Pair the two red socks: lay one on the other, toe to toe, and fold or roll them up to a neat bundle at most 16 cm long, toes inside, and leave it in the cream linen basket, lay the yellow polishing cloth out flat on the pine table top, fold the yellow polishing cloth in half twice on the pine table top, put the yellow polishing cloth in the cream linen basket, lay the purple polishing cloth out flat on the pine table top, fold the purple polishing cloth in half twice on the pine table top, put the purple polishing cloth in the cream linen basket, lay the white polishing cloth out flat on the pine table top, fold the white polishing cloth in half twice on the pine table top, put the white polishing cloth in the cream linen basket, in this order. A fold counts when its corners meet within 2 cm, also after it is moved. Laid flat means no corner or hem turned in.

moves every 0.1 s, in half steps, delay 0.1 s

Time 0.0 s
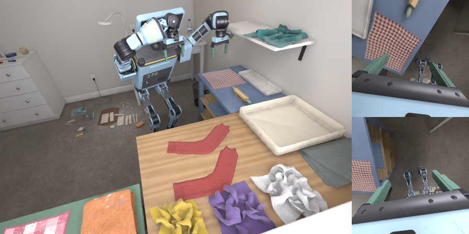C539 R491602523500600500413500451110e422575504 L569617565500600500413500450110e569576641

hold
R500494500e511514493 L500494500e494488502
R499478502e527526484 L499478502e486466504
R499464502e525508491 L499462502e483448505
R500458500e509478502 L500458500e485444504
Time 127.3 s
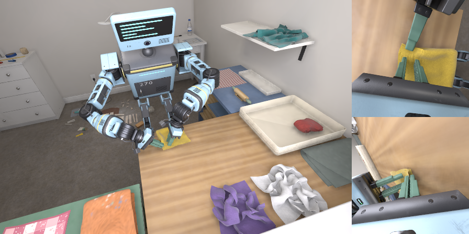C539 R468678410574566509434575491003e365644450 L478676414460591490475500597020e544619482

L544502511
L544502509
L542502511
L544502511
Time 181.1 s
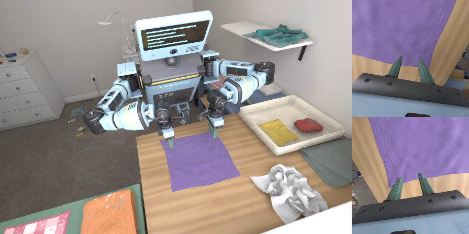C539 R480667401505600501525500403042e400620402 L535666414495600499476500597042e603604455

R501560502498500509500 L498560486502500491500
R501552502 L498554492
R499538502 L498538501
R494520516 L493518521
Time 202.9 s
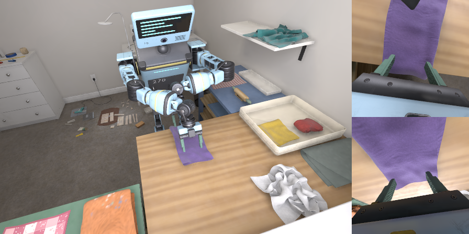C539 R506671396508594467598498518079e436613454 L497670443509593465402502481078e564612488

R463488524507534486495 L515490508494530485495
R464490526507534486500 L513492509496532485500
R463490524507534486495 L513490509496532485495e513476509
R463490523507534486500 L513490509494532485500
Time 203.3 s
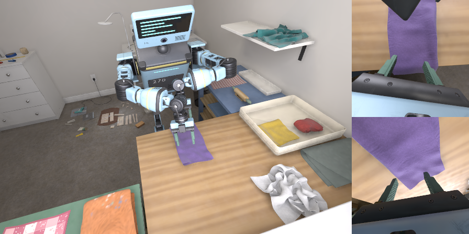C539 R497667402511594469598485489064e419609450 L500667445510590458401514507064e568606490

R463490523507534486495 L512490507494530485495
R463492524507534488500 L513492509494530485500
R463492524507534488496e450492499 L513492509494530485495
R465492524505534486500e451488501 L513492509494532485500
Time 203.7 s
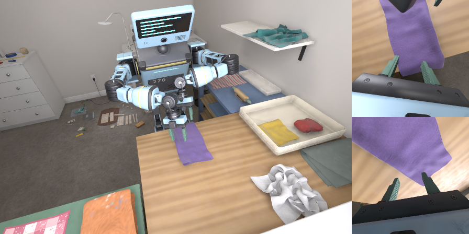C539 R490665407512594470592477467059e411608450 L503665447510587452407525526059e571604492

R466492528504532484496 L512492507494532485497
R472494533502530483500 L510492508493530483500
R477498537499530482500 L509498510493530481500
R486500541494526479500 L506500509490530480500
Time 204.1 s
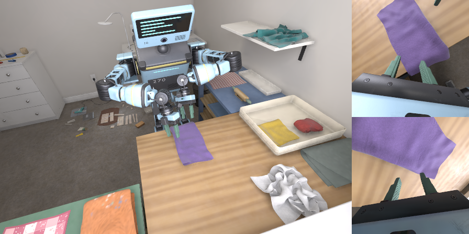C539 R483664413516593468578468446051e400607450 L505663449508584446419537545051e574601494

R492504546489522476500 L506502507488528480500
R495506551487522475500 L504504507486528479500e499486502
R500508552487520475500 L504506507486528479500
R500508552485520475500 L502506508488526478500
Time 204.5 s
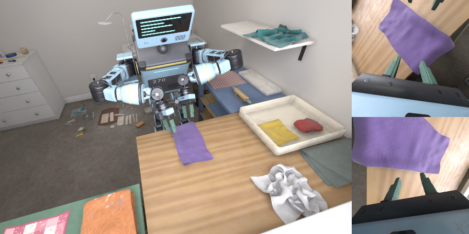C539 R481664423525587458560452436051e390610451 L506663450507577437437553557051e575599495

R500506552485520475500 L504504507488526478500
R500506554485520475500e492524500 L502504508486528479500
R500506552485520475500e504524499 L502506508486526479500
R500506552485520475500e514532498 L502506508486526479500
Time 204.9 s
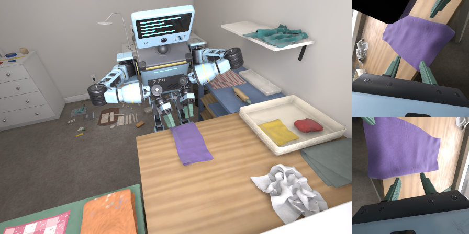C539 R481665436534574442537433436051e387616452 L507665452505568427462569562051e575597496

R497506551485520475500e516542498 L502504508488526478500
R498502540488516480500 L502504506490520484500
R499502527492510486500 L501504504493514489500
R499502513 L501502502497508495500
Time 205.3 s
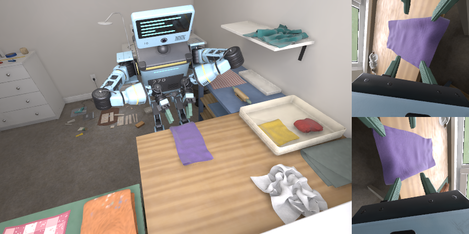C539 R481666446537562431517422439051e391624452 L507666453501561421482578560051e575597496

R499502504499502498500
hold
hold
R503510512491500498500 L497510511491500498500
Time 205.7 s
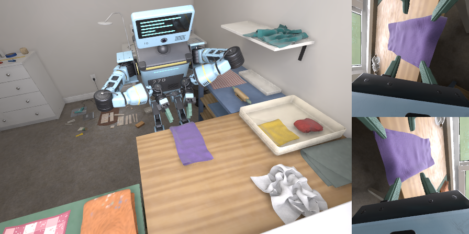C539 R481666447537561430515421440051e391624452 L507666454500560420485579560051e576597496

R505522528481500497500 L493522521482500495500
R507532542474500495500 L489534530473500493500e450550462
R509536549469500492500 L488542532471500491500
R506546544477500492500 L493558512476500496500
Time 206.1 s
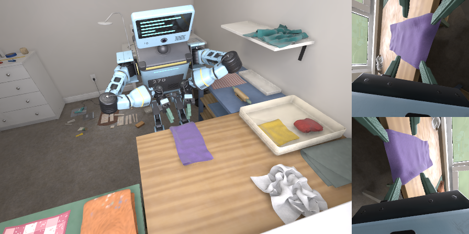C539 R482670452539551423513414450051e397630452 L506670457502551414488586550051e570603491

R500550529488500495500 L502568485487500497500e497586495
R499544513496500499500 L510546466e525566514
R501532504 L510512462e534530520
R501516502 L506482478e523500515
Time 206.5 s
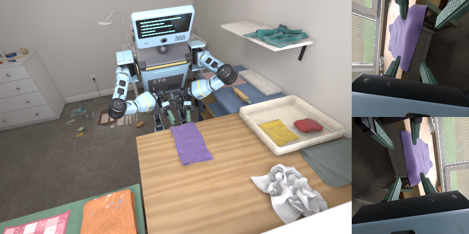C539 R482680459541540418510409460051e404641454 L506682456503540409490591540051e568619489

L501472498500500500500e510486506
L498468507
L498470507
L500482506
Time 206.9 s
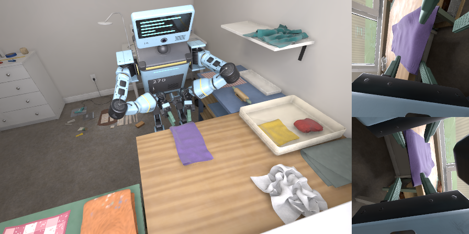C539 R482682459541540418510409460051e404642454 L507677454503540408490591540051e571617491

L499494502
hold
L500500500500500500460
L500500500500500500460
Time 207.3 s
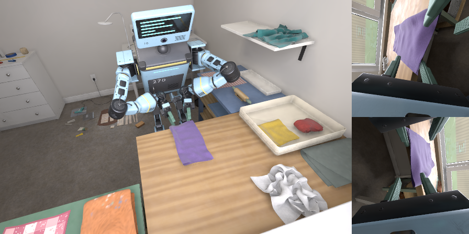C539 R482682459541540418510409460051e404642454 L507674454503540408490591540051e571616491

L500500500500500500460
L500500500500500500463
hold
hold
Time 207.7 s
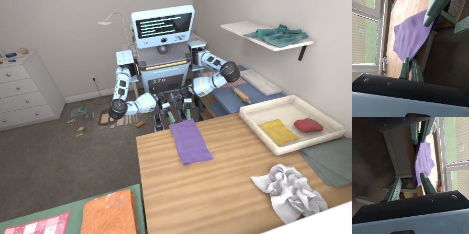C539 R482682459541540418510409460051e404642454 L507674455503540408490591540003e571616491

hold
hold
R501500496
R504500478
R510496460e492476494
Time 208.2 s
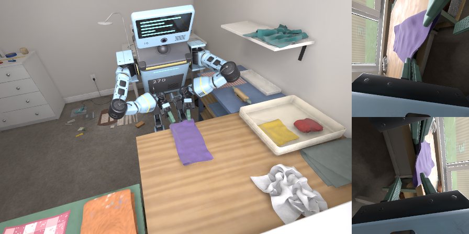C539 R483682458541540418510409460051e404642454 L507674455503540408490591540002e571616491

R513488455
R512480461
R506472478
R502468491
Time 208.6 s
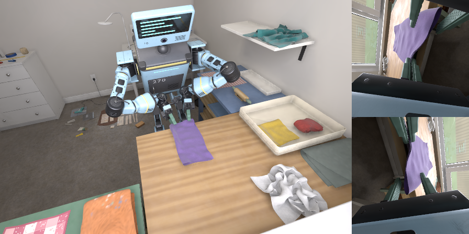C539 R485679449540540418510409460051e402637453 L507674454503540408490591540002e571616491

R499480498
R500492500
hold
R500500500498500501460
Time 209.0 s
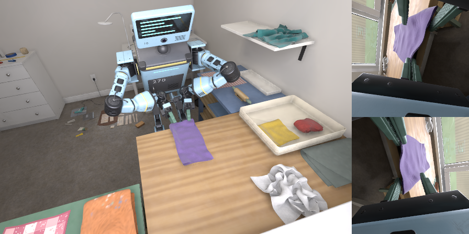C539 R485675449540540418510409460051e401634452 L507674455503540408490591540002e571616491

R500500500498500501460
R500500500500500500460
R500500500500500500463
hold
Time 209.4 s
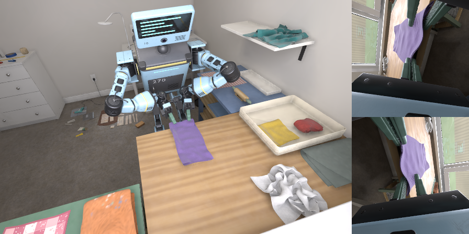C539 R485675449540540418510409461016e401634452 L507674455503540408490591540002e571616491

hold
hold
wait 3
R501488504511500501500 L499488502509500504500
R500472506520500505500e492468494 L498472507520500505500
